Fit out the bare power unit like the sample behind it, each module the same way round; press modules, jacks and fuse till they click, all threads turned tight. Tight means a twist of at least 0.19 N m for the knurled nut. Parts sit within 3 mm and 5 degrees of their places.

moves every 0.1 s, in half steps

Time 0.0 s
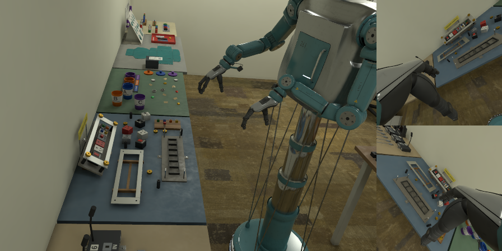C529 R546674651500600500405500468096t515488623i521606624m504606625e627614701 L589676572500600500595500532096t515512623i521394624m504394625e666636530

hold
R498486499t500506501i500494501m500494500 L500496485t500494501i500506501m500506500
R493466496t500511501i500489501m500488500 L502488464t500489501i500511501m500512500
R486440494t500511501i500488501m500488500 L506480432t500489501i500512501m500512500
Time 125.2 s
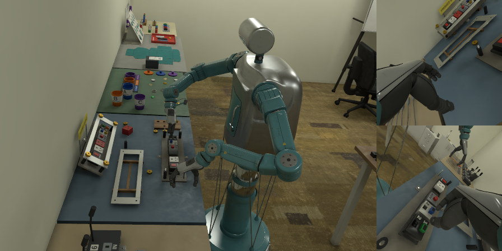C529 R498736639499600499504499400012t515528624i515566626m506543573e533675721 L516727525500600500600500506073t515497624i521409626m504409625e604671491

R500506500
R500516502502500498500
R500524502
R502528504504500498500
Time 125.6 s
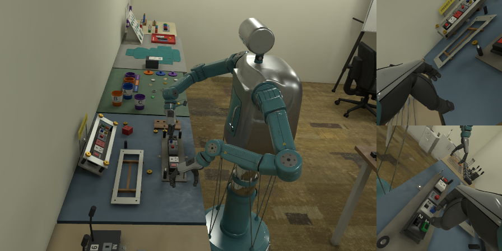C529 R497739639500600500504500400012t515528624i515566626m506543574e533676720 L516727525500600500600500506073t515497624i521409626m504409625e604671491

R504528504504500498500e498502494
R506530506
R505526508
hold
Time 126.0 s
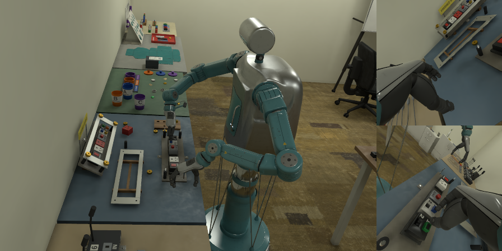C529 R497740639500600500503500400011t515528624i515564625m506543574e533676720 L516727525500600500600500506073t515497624i521409626m504409625e604671491

R505526510i499503501
hold
hold
R502510506504500498500i500504501
R500494502502500500500
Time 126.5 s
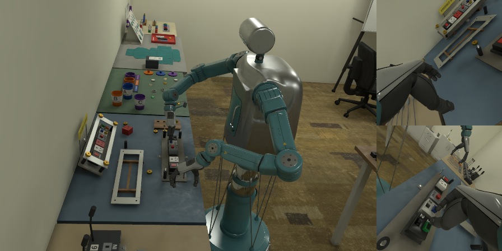C529 R498740639501600499503499400011t515528624i515565625m506543574e533676720 L516727525500600500600500506073t515497624i521409626m504409625e604671491

R498480500i500503501
R498468502
R498464520502508500500i500499500
R497468540500520500500
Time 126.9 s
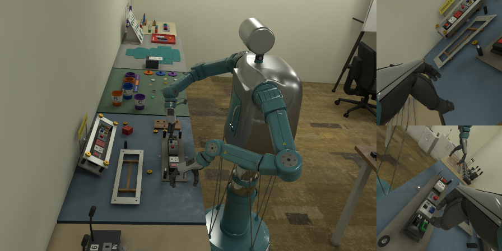C529 R497735640500600500501500400012t515528624i515568626m506543574e533674722 L516727525500600500600500506073t515497624i521409626m504409625e604671491

R496480572500542500500i500498499
R496492596500560500500
R496498608500568500500i500499500
R495500610500570500500
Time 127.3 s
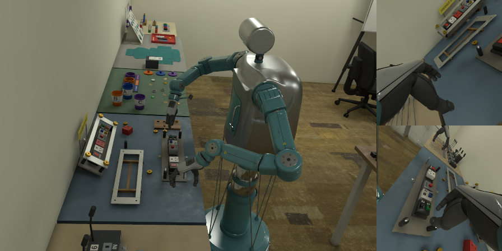C529 R497732659500600500464500407011t515528624i515566625m506543574e545668737 L516727525500600500600500506073t515497624i521409626m504409625e604671491

R495502610500572500500
R495500610500572500500
R495500610500572500500
R493504610500572500500
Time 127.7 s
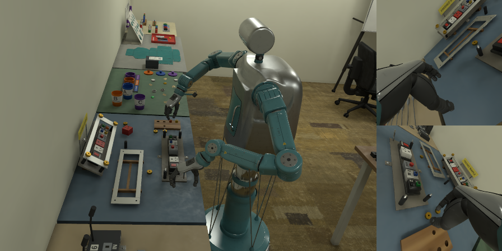C529 R496732682500600500422500437011t515528624i515566626m506543574e561661748 L516727525500600500600500506073t515497624i521409626m504409625e604671491

R494512606500570500500
R494520598500566500500
R496534574500558500500
R496544548500548500500
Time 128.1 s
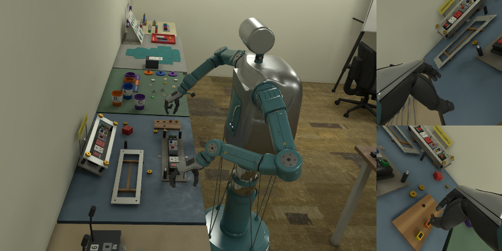C529 R495736702500600500402500479011t515528624i515566626m506543574e568657751 L516727525500600500600500506073t515497624i521409626m504409625e604671491

R498546522500530500500
R499536508500516500500e489518491
R502522500
hold
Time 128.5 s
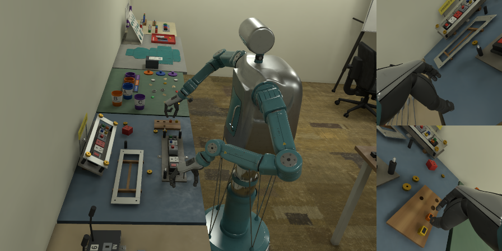C529 R495743705500600500400500494011t515528624i515566626m506543574e567661750 L516727525500600500600500506073t515497624i521409626m504409625e604671491

hold
R500500500
hold
R500508500
R500520500
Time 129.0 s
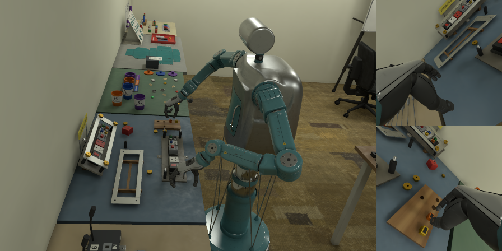C529 R495745704500600500400500493011t515528624i515566626m506543574e567661750 L516727525500600500600500506073t515497624i521409626m504409625e604671491

R500530500
R500530500
R502522500500498500500
R502512500
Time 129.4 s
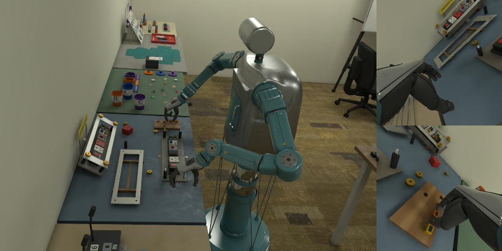C529 R495750704500600500400500493011t515528624i515566626m506543574e566665749 L516727525500600500600500506073t515497624i521409626m504409625e604671491

hold
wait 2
Rt500504500i500495500
hold
Rt500504500i500494500
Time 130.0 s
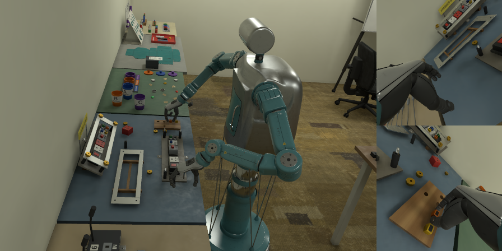C529 R495750704500600500400500493007t515531624i515562626m506543574e566665749 L516727525500600500600500506073t515497624i521409626m504409625e604671491

Rt500504500i501494500
Rt500501500
Rt500503499i501496498
R500500500t500507498i501493497m500500497
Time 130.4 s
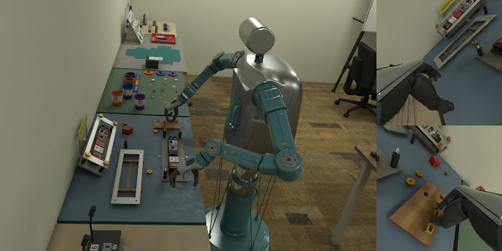C529 R495750705500600500400500493005t515531625i516559626m506543574e566665749 L516727525500600500600500506073t515497624i521409626m504409625e604671491

Rt501511497i501491496
Rm500500497
Rt501511497i501491497m500500497
R500490500m500500497
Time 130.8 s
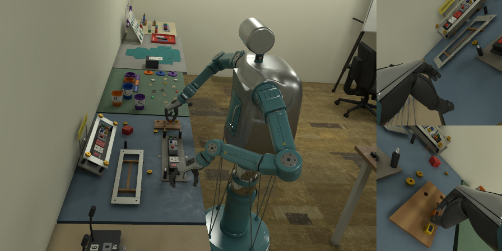C529 R495750705500600500400500493004t515532624i516558625m507543571e566665749 L516727525500600500600500506073t515497624i521409626m504409625e604671491

R500470500500496500500m500500497
R500446494500482500500
R502424480500458500500t501510497m500500497
R506422454500440500500
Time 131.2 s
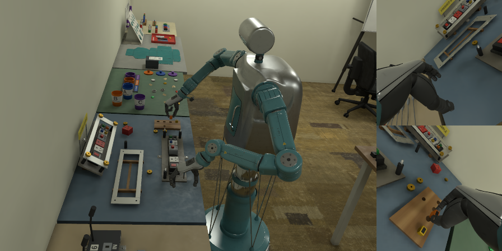C529 R495740703500600500402500478004t515533624i516559625m507544568e567658751 L516727525500600500600500506073t515497624i521409626m504409625e604671491

R512436423500430500500
R514460399500424500500m500500497
R515482385498422500500
R515496383498424500500
